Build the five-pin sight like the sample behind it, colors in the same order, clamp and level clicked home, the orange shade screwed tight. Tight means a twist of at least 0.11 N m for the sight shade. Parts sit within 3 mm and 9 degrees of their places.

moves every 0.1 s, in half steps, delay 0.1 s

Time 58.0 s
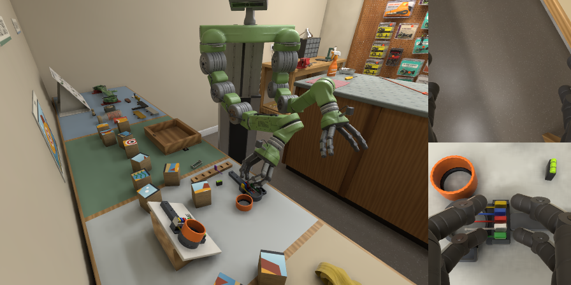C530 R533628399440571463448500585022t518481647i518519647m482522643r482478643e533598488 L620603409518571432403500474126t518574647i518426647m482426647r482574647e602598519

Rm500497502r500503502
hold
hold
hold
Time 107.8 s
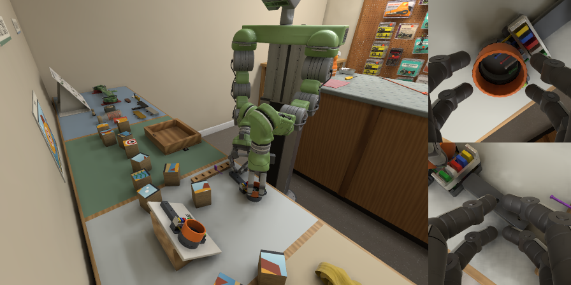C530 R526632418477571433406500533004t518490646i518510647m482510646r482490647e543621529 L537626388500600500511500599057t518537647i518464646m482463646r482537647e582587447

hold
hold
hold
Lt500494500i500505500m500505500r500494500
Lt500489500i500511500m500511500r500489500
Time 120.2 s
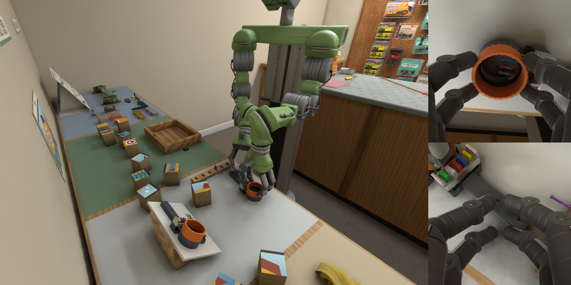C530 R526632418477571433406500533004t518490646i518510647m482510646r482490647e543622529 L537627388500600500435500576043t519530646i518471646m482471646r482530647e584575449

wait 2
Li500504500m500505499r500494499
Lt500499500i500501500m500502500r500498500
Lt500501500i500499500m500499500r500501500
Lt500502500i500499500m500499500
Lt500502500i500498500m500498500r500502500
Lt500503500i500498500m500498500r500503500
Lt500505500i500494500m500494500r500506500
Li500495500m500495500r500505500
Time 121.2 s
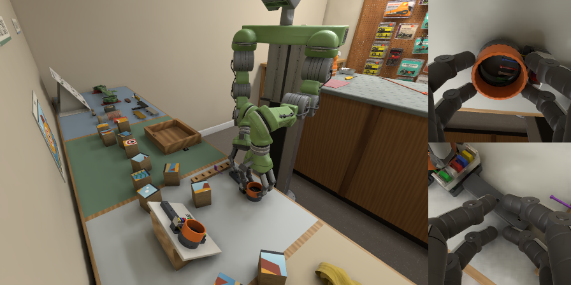C530 R526632418477571433406500533004t518490646i518510647m482510646r482490647e543622529 L537627388500600500435500576049t519533646i518468646m482468647r482533647e583575449

hold
Lt500502500
L501498502500492500500
L501492502500452500500
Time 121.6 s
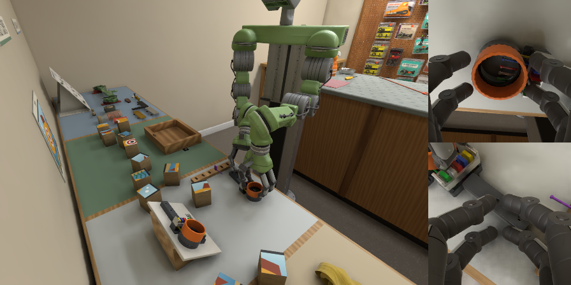C530 R526632418477571433406500533004t518490646i518510647m482510646r482490647e543622529 L537627388500600500434500576056t519536646i518464646m482464647r482537647e583575449

L502486504500410500500
L502486504500388500500
L500492504500382500500
L499498503500382500500
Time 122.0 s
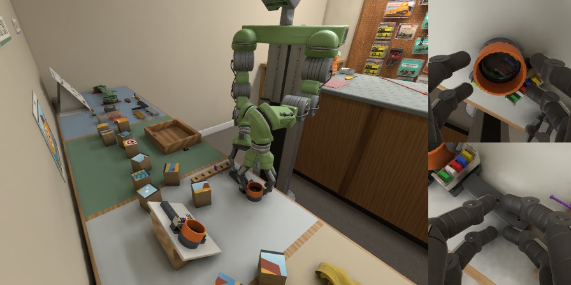C530 R526632418477571433406500533004t518490646i518510647m482510646r482490647e543622529 L537625388500600500401500511057t519537646i518464646m482463647r482537647e583578449

L501502502500382500500
L501508502499382498500
L501510502499390498500
L499506503500430500500
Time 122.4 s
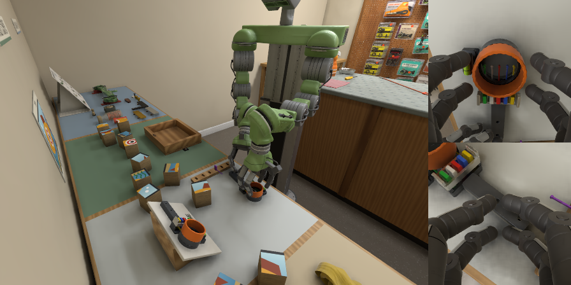C530 R526632418477571433406500533004t518490646i518510647m482510646r482490647e543622529 L537627388500600500419500441057t519537646i518464646m482463647r482537647e582582448

L502500504500472500500
hold
hold
L499498503t500497500i500503500m500503500r500497500
Lt500492500i500508500m500508500r500492500
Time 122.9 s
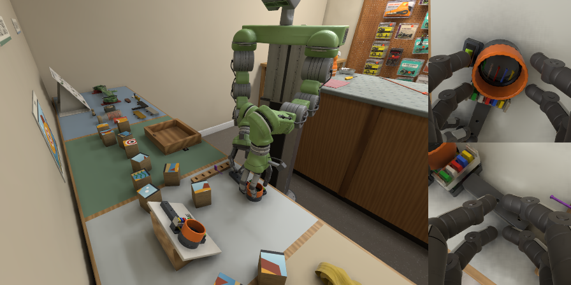C530 R526632418477571433406500533004t518490646i518510647m482510646r482490647e543622529 L537627388500600500434500425057t519537646i518464646m482463647r482537647e582584448

Lt500488500i500512500m500512500r500488500
Lt500492500i500508500m500508500r500492500
Lt500498499i500504499m500505499r500496499
Lt500497499i500507498m500508498r500493498
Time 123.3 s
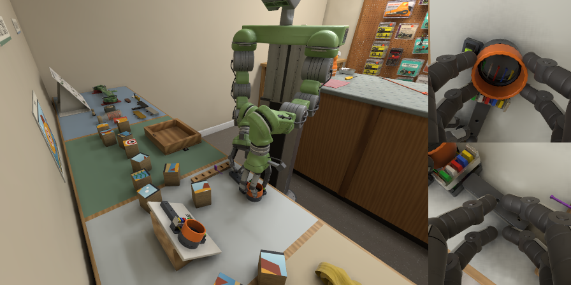C530 R526632418477571433406500533004t518490646i518510647m482510646r482490647e543622529 L537627388500600500433500425043t519529647i518470647m482470647r482530647e582584448

L501500502500508500500
L501498502498544501500m500506498
L501498502498584501500
L502498504500606500500i500506499
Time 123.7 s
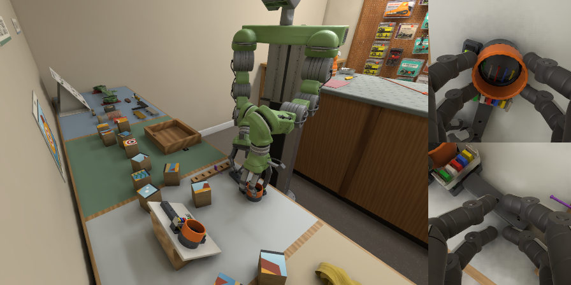C530 R526632418477571433406500533004t518490646i518510647m482510646r482490647e543622529 L537627388500600500425500434043t519530647i518471646m482471647r482530647e582584448

L502498504500610500500t499496499
L502498504500610500500
L499498503500604500500
L499498503500568500500
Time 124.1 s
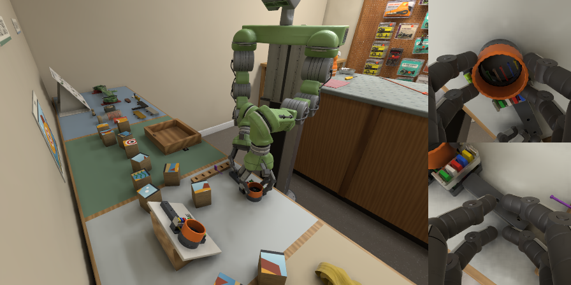C530 R526632418477571433406500533004t518490646i518510647m482509646r482490647e543622529 L537627388500600500400500505043t519530646i518471646m482471646r482530647e583580449

hold
Rm500502501 L502498504
hold
R501496502t500497500i500503500m500506501r500497500 Lt500497499i500505499m500503500r500495499
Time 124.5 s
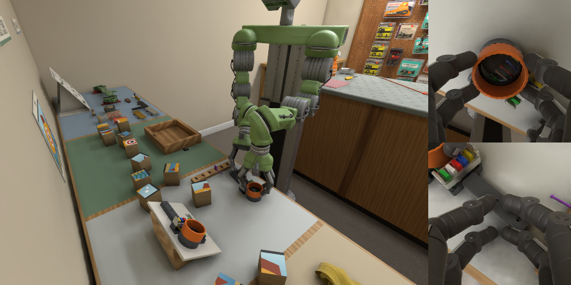C530 R526632418477571433406500533004t518490646i518510647m482508646r482490647e543622529 L537627388500600500406500534044t519530646i518470646m482472646r482530647e583578449

R501486502t500491500i500509500m500513501r500491500 Lt500499500i500502500m500501500r500498500
R504472505t500486500i500514500m500521501r500486500 Lt500501500i500499500m500499500r500501500
R506456508t500485500i500516500m500526500r500485500 Lt500501500i500499500m500498500r500501500
R507446514m500521499r500489500 L502496504500502500500t500502500i500498500m500498500r500502500
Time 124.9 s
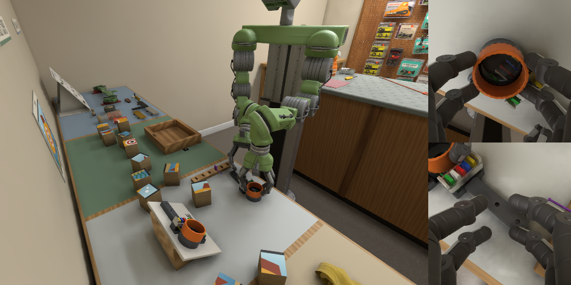C530 R526628418477571433406500533023t518480646i518519647m482521647r482481647e543621528 L537627388500600500406500534046t519531647i518469647m482471646r482531647e583578449

R505440529m500505500 L502486504t500502500i500497500m500497500r500502500
R503440543m500497500e501484511 L502472504t500506500i500494500m500494500r500506500e498494496
R499442558m500493501e500490509 L503454507496500502500t499511500i500489500m500488500r500511500e504480503
R496444566 L511444514494500505500t499512500i500488500m500487500r500512500
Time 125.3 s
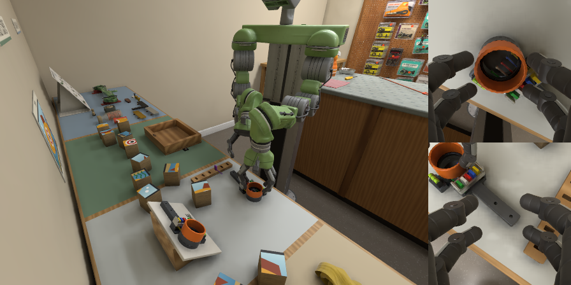C530 R527616424477571433406500533040t518472646i518528647m482531646r482472647e543618528 L537624388500600500406500534054t519535647i518466647m482467646r482535647e583578449

R497458559 L526448530488500512500
R498466543m500499500 L538454542484500517500
R501482524 L543460548480500518500
L543460548480500518500
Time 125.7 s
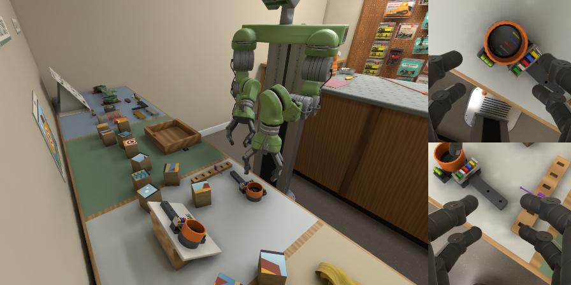C530 R527607435477571433406500533040t518472646i518528647m482528647r482472647e543618531 L544612395488599488407493535074t518545647i518455647m482456646r482545647e593581460

Re500494504 L536468538483500515500i500499500e540544547
L525478528487500511500e526538530
L512490516e511520514
Le504504505
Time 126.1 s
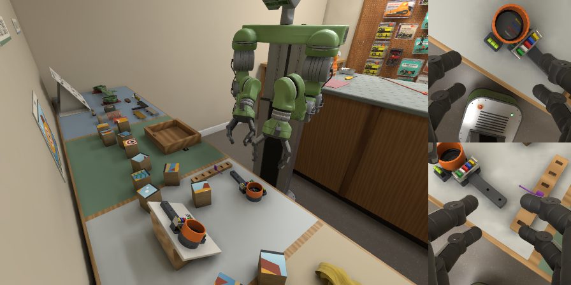C530 R527607435477571433406500533040t518472646i518528647m482528647r482472647e543617532 L549607401480595478407489536075t518546647i518455647m482455646r482545647e600588468

hold
hold
hold
hold
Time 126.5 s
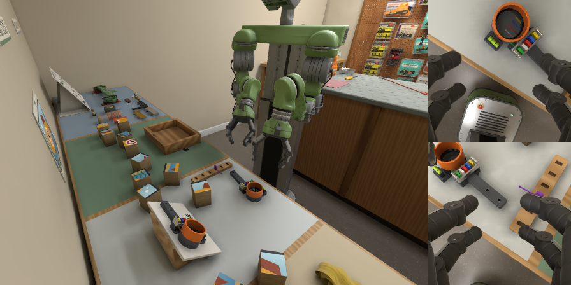C530 R527607435477571433406500533040t518472646i518528647m482528647r482472647e543617531 L549607401480596478407489536075t518546647i518455647m482455646r482545647e600587468

hold
L501498502
hold
hold
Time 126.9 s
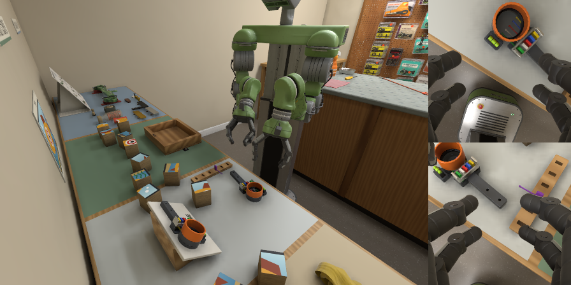C530 R527607435477571433406500533040t518472646i518528647m482528647r482472647e543617532 L549607401480596478407489536075t518546647i518455647m482455646r482545647e600587468

hold
hold
hold
hold
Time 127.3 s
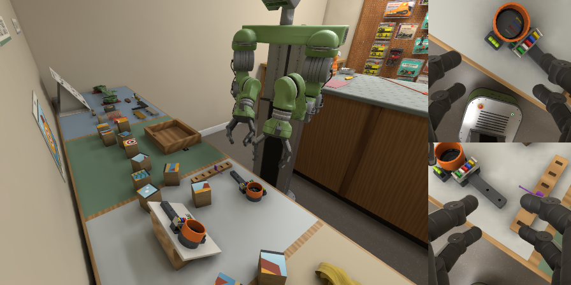C530 R527607435477571433406500533040t518472646i518528647m482528647r482472647e543617532 L549607401480596478407489536075t518546647i518455647m482455646r482545647e600587468

done
